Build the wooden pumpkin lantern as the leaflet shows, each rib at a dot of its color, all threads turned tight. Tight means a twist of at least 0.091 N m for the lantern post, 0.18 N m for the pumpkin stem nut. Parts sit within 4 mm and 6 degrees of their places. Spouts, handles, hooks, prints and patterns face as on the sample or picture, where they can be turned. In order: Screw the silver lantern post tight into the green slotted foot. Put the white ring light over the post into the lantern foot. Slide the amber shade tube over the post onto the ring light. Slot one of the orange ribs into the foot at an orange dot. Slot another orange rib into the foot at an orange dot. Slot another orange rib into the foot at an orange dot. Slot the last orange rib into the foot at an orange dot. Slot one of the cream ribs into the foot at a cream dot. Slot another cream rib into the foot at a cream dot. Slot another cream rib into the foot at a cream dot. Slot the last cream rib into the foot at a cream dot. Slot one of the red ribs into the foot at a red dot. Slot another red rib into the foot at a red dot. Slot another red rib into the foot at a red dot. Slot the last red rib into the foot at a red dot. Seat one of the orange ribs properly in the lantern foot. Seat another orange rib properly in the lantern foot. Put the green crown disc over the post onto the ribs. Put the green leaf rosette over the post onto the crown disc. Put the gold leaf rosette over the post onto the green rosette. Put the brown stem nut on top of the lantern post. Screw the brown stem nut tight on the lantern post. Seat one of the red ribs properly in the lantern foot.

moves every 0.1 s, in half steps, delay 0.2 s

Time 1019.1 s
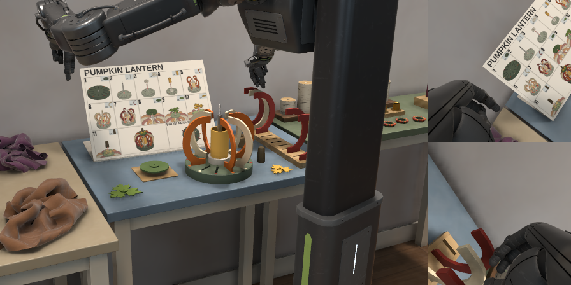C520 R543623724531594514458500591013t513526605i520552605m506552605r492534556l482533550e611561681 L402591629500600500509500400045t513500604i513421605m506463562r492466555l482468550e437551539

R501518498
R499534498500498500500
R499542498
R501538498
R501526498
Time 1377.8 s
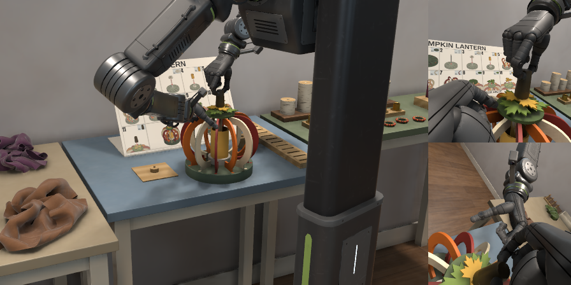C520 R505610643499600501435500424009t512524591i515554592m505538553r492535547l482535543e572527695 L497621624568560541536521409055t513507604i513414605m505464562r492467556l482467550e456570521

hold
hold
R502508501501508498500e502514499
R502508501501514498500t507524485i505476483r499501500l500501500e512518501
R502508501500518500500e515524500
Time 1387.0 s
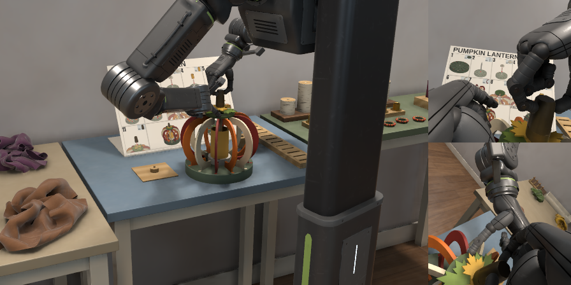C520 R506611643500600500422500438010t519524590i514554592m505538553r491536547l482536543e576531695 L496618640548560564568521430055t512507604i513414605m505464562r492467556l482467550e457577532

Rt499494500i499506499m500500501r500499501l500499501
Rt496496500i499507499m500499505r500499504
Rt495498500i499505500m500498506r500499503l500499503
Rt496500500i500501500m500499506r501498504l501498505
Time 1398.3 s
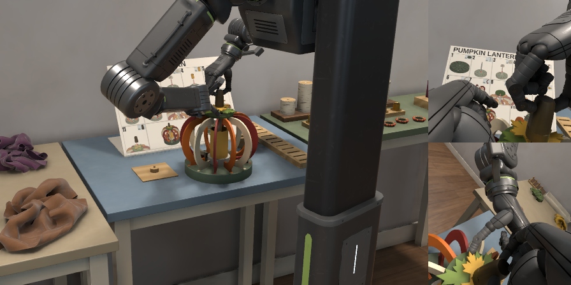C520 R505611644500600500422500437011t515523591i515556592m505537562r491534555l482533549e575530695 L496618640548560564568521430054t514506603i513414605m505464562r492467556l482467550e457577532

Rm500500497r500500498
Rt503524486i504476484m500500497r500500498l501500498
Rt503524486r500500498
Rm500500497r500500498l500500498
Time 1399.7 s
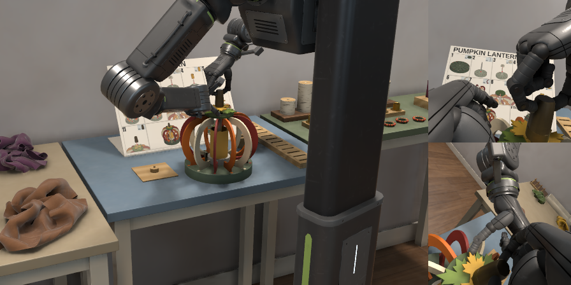C520 R505610644500600500424500435009t514524591i514554592m505538552r492535548l482534543e574529695 L496618640548560564568521430054t514506603i513414605m505464562r492467556l482467550e457577532

R502506501500480500500
R502506501500478500500
R502504499500478500500
R502504499500478500500
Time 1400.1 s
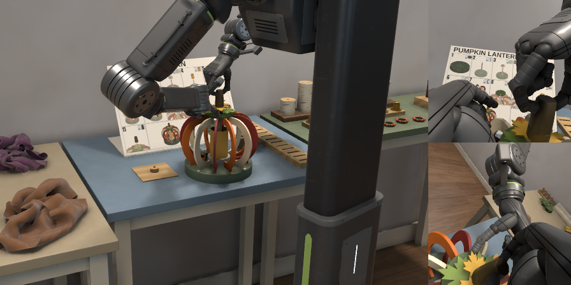C520 R505610644500600500430500428009t516524591i514554592m505538552r492535547l482534543e572527695 L495618640548560564568521430054t514506603i513414605m505464562r492467556l482467550e457577532

R502504499500480500500
R502504499500484500500
Rt499522486i505477483r500501499l500501500
hold
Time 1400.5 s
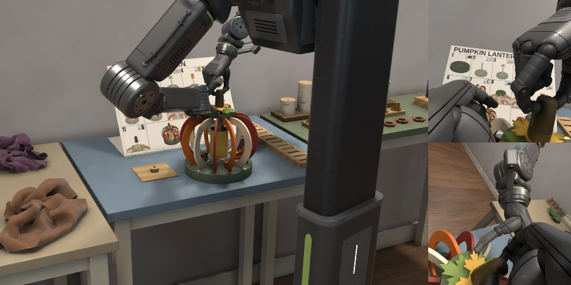C520 R504610644500600500440500420009t518525591i514554592m505538552r492535547l482534543e572529695 L495618640548560564568521430055t514506603i513414605m505464562r492467556l482467550e457577532

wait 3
R505506497 L502500501
L504500499
Rt498523485i505476482 L507500498
R504508499 L509500498
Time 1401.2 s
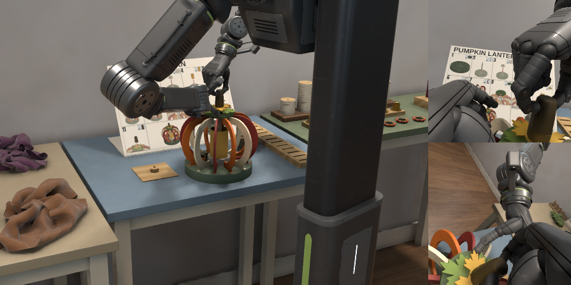C520 R504611644500600500442500419009t518525591i515554592m505538552r492536547l481535543e572530695 L495618640548560564568521430055t514506603i513414605m505464562r492467556l482467550e457577532

L506500500
L504500501t499497501
R505510497 L499502502
L497502503
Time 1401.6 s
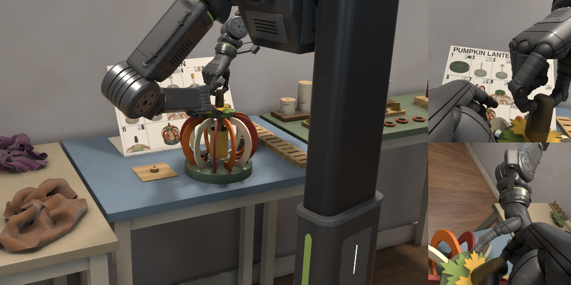C520 R504611644500600500442500419009t518525591i515554592m505538552r492536547l481535543e572530695 L496618640548560564568521430054t514505603i513414605m505464562r492467556l482467550e457577532

L497500503t500498500
R504510499 L497500503
hold
hold
hold
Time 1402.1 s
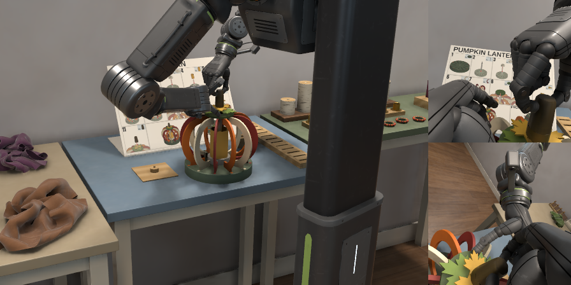C520 R504611644500600500442500419009t517525590i515554592m505538552r492536547l481535543e572530695 L496619640548560564568521430055t515506603i513414605m505464562r492467556l482467550e457577533

R504510499500494500500
R505510497500488500500 L499500502
R505510497500482500500
R505508497500480500500t497523486 Lt498497500
R505508497500480500500
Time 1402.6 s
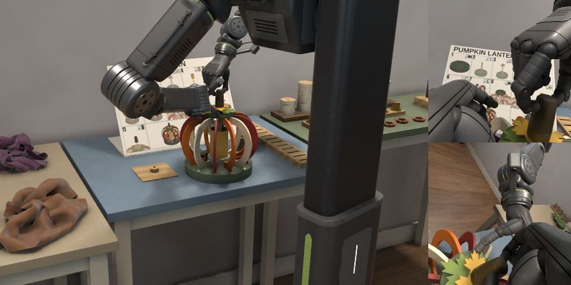C520 R504611644500600500444500417009t518525590i515554592m505538552r492536547l481535543e572530695 L496619640548560564568521430055t515506603i513414605m505464562r492467556l482467550e457577533

R505508497500480500500
R505508497500478500500 Lt498496501
R504508499500478500500 L499498502
hold
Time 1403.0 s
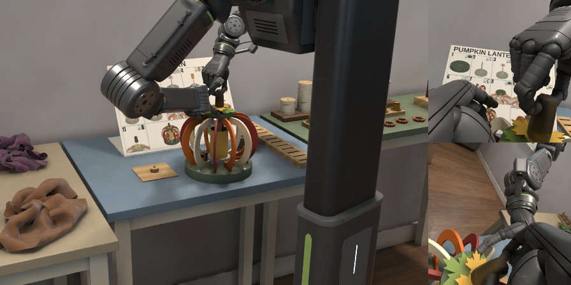C520 R504611644500600500453500412009t517524591i515554592m505538552r492536547l481535543e572532694 L495619640548560564568521430055t515507603i513414605m505464562r492467556l482467550e457577533

hold
Lt498495500
hold
hold
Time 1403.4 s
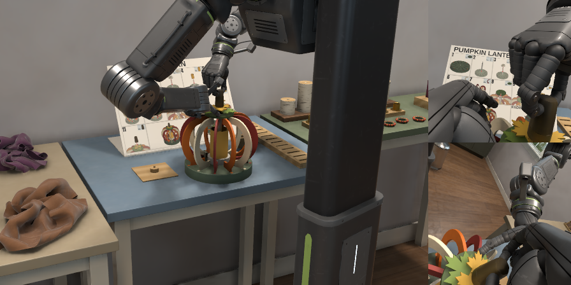C520 R504611644500600500459499409009t517525590i515554592m505538552r492536547l481535543e571534694 L495619640548560564568521430056t514507603i513414605m505464562r492467556l482467550e457577533

R502508499500492500500 L499500502t497496500
R502508499500486500500 L499500504
R502508499500482500500
R502508499500478500500 L497500503
R502508499500478500500t495523486
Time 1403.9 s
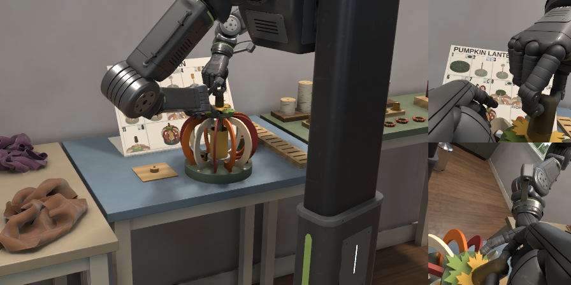C520 R504611644500600500462500407009t518525590i515554592m505538552r492536547l481535543e571534694 L495619640548560564568521430055t514506603i513414605m505464562r492467556l482467550e457577533

R502508499500478500500
R502508499500478500500
R502508499500478500500e485506496
R502508499500478500500e483506495
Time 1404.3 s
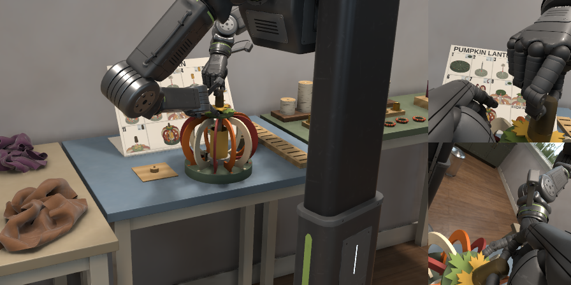C520 R504611644500600500472500404009t517525590i515554592m505538552r492536547l481535543e569535693 L495619640548560564568521430055t514507603i513414605m505464562r492467556l482467550e457577533

R502508499500478500500e483504495
R502508501500478500500
R502508501500478500500
hold
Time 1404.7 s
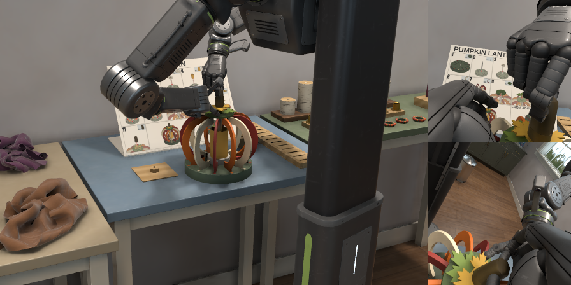C520 R504611643500600500482500402009t516525590i515554592m505538552r492536547l481535543e567536693 L495619640548560564568521430055t514507603i513414605m505464562r492467556l482467550e456577533

Lt497496501
hold
hold
hold
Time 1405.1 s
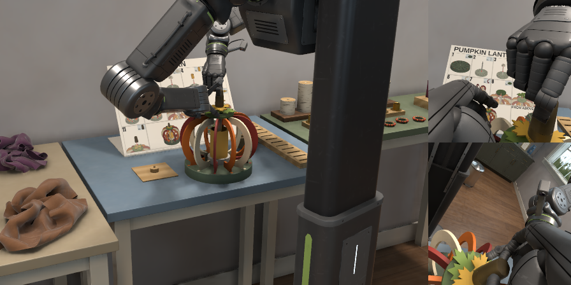C520 R504611643500600500489500401009t516525590i515554592m505538552r492536547l481535543e566536692 L495619640548560564568521430055t513507603i513414605m505464562r492467556l482467550e456577533

hold
R502508501500492500500
R502508501500486500500 Lt500495500
R502508501500480500500
R502508501500478500500
R502508501500478500500 Lt500496501
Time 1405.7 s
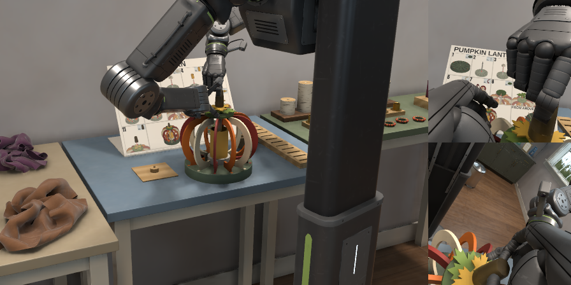C520 R504611643500600500491500400009t516525590i515554592m505538552r492536547l481535543e565536692 L495619640548560564568521430056t512507603i513414605m505464562r492467556l482467550e456577533

R502508501500478500500
R502508501500478500500 Lt500496501
R502508501500478500500
R502508501500478500500 Lt501495501
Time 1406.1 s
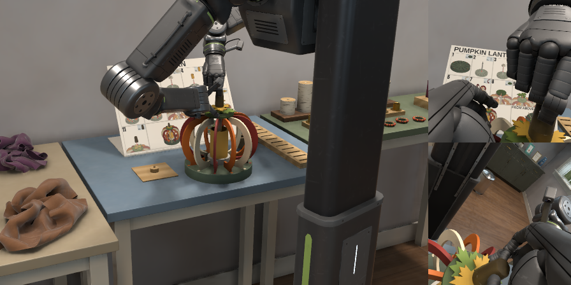C520 R504611643500600499503499400009t516525591i515554592m505538552r492536547l481535543e563537691 L495619640548560564568521430056t512508603i513414605m505464562r492467556l482467550e457577533

R502508501500478500500
R500508500500478500500
R500508500500478500500
R500508500500478500500e478498491
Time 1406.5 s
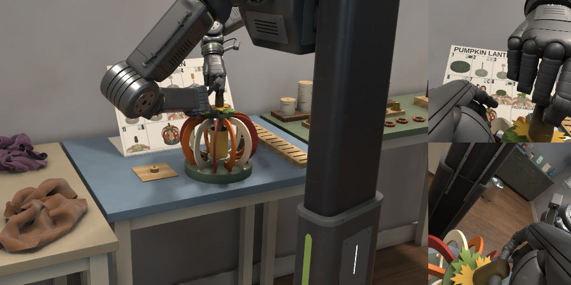C520 R505611643500600499514499401009t514525591i515554592m505538552r492536547l481535543e561538690 L495619640548560564568521430056t512507603i513414605m505464562r492467556l482467550e456577533

R500508500500478500500e478498491
R500508500500478500500
R500508500500480500500
R500508500500480500500 Lt501496500
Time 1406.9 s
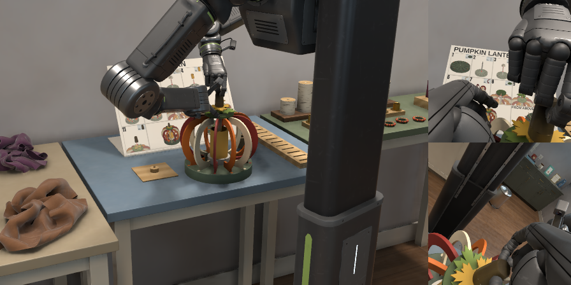C520 R505611643500600499525499403009t513525591i515554592m505538552r492536547l481535543e559537689 L495619640548560564568521430056t512507603i513414605m505464562r492467556l482467550e456577533

R500508500502480501500
R500508500502484501500
Lt502496501
L501498502500500500500
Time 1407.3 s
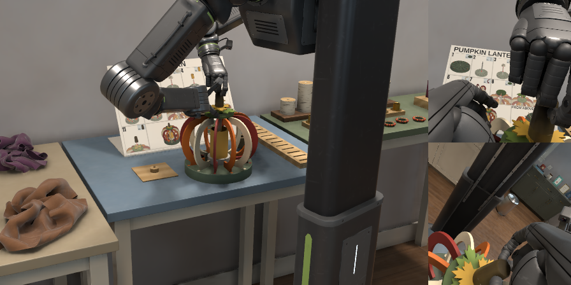C520 R505611643500600499534499406009t513525591i516554592m505538552r492536547l481535543e556537688 L495619640548560564568521430055t512507603i513414605m505464562r492467556l482467550e456577533

hold
hold
L499500502
hold
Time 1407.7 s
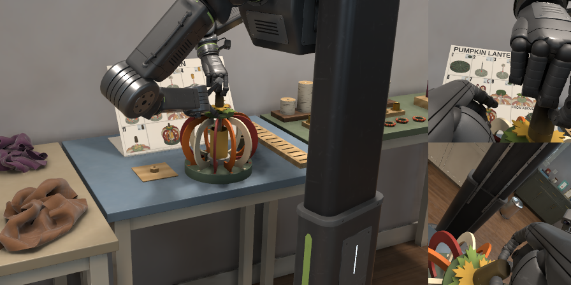C520 R505611643500600499538499408009t513525591i516555592m505538552r492536547l481535543e555537688 L495619640548560564568521429056t513508603i513414605m505464562r492467556l482467550e456577533

hold
L504496495
R500506500 L506494487500502500500
R500504500 L508486479500506500500
R500502500500498500500 L505484474500514500500t502497500
R500502500500492500500 L500486477500520500500t500501501
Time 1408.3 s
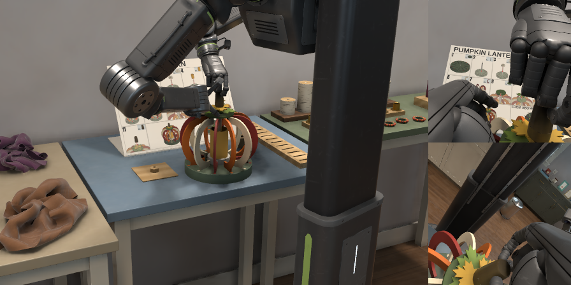C520 R505611643500600499538499408009t513525591i516555592m505538552r492536547l481535543e555537688 L495618639548560564567521429054t514505604i513414605m505464562r492467556l482467550e456577532

R500502500500486500500e481492493 L494492486500526500500t499503501
R500502500500482500500 L490498493498528499500
R500502500500480500500e474480490 L488502499498530499500t499501500
R500502500500478500500 L487504501499530498500
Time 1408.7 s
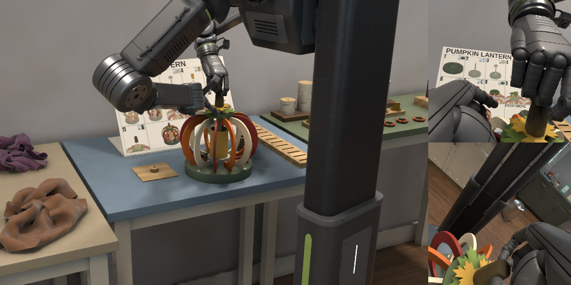C520 R505611643501600499542499409009t512525591i516554592m505538552r492536547l481535543e555537688 L496616636555560558559521422055t514506605i513414605m505464562r492467556l482467550e453573530

R500502500502478501500t502522486e468484487 L487504502501532498500
R500502500502478501500e472482488 L487506501500532500500
R500502500502478501500 L487506501500532500500
R500502500499476502500e476488489 L487504501500530500500
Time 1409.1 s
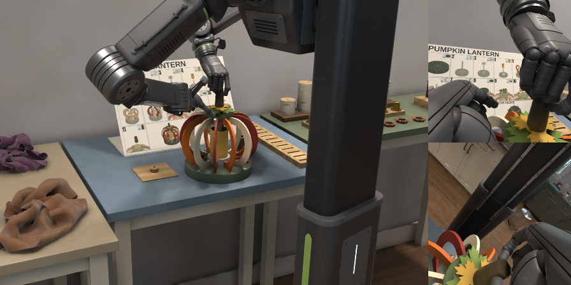C520 R505611643501600499552499414009t512525591i516555592m505538552r492536547l481535543e551535686 L494617636564560548546520414055t513506605i513414605m505464562r492467556l482467550e450569531

R500502500499476502500 L487504502498530499500
R500502500500476500500 L487504502498530499500
R500502500500478500500 L487504502498532499500
R500502500500478500500e477498485 L489504503500532500500
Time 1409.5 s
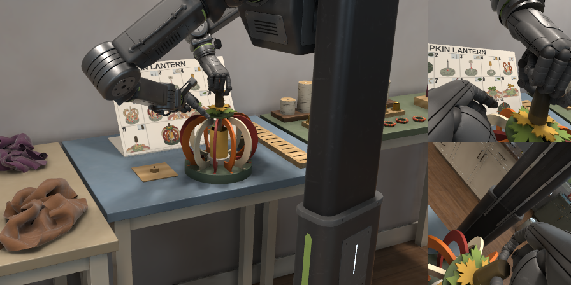C520 R505611643500600499562499421009t512525591i516554592m505538552r492536547l481535543e548532685 L492618636571560537531520407055t513506604i513414605m505464562r492467556l482467550e447567533

R500502500500478500500 L489504503500530500500
R500502500502478501500e473486484 L491506502500530500500
R500502500502478501500 L493506502500528500500
Re479486488 L496506501500528500500
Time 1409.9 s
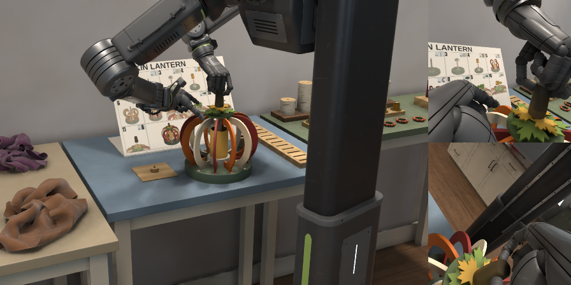C520 R505611643501600499570498429009t512525591i516554592m505538552r492536547l481535543e545532683 L490619636576560524515519403055t513506604i513414605m505464562r492467556l482467550e446566537

Rt503523486 L498506499498526499500
L501506498498526499500
R500502500499498502500 L501508498498524499500
L501508498500524500500
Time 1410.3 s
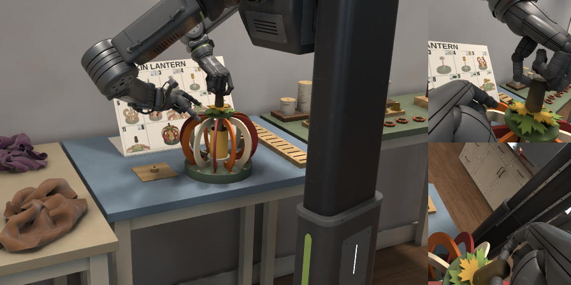C520 R505611643501600499576499435009t512525591i516554592m505538552r492536547l481535543e542529682 L489620636579560512501519402055t513506604i513414605m505464562r492467556l482467550e446567541

L501508496500524500500
L503508497500524500500
L506506495500520500500
L509506496500514500500
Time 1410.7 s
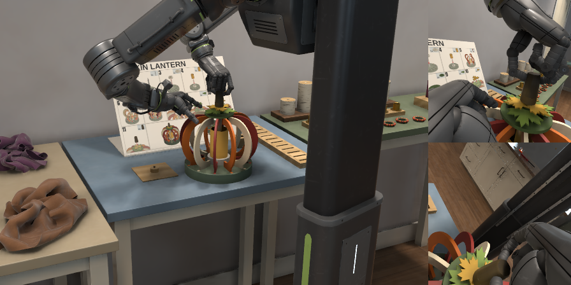C520 R505611643501600499576499435009t513525591i516554592m505538552r492536547l481535543e542529682 L489621635580560502488519403055t513506604i513414605m505464562r492467556l482467550e446568546

L516506496
L514506496
hold
L505502497
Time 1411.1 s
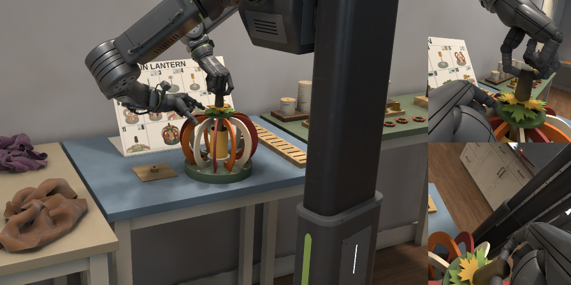C520 R505611643501600499576499435009t513525591i516554592m505538552r492536547l481535543e542529682 L490622634580559496481519404055t513506604i513414605m505464562r492467556l482467550e446569549

hold
Rt504523485
hold
hold
L502498499500498500500
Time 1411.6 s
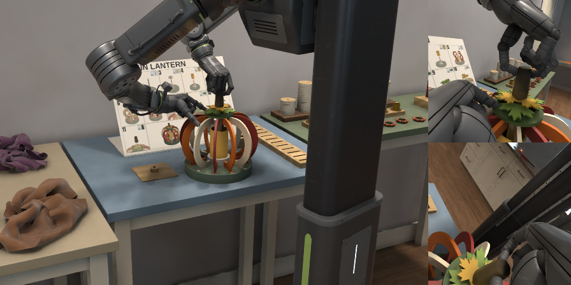C520 R505611643501600499576499435009t513525591i516554592m505538552r492536547l481535543e542529682 L491623634580559495480519404055t513506604i513414605m505464562r492467556l482467550e446569549

L503498497502496501500
L504498495502494501500
L504500493501492502500e498494487
L506500493501490502500e498494487
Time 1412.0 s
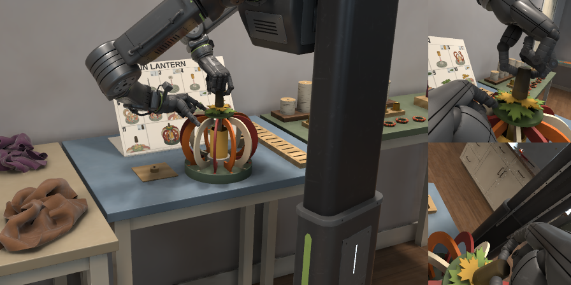C520 R505611643501600499576499435009t513525591i516554592m505538552r492536547l481535543e542529682 L491623634580560496481519404055t513506604i513414605m505464562r492467556l482467550e446569548

L506500493501490502500
L504500493502490501500
L504498493502490501500
L506498493502492501500
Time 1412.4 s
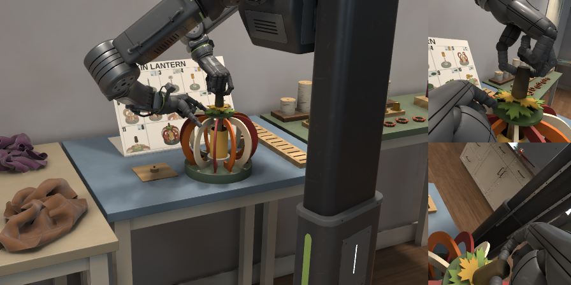C520 R505611643501600499576499435009t513525591i516554592m505538552r492536547l481535543e542529682 L492623633580561501486520403055t513506604i513414605m505464562r492467556l482467550e446568546

L506498493500492500500
L506500493500492500500
L506500493500490500500
L506500493500490500500
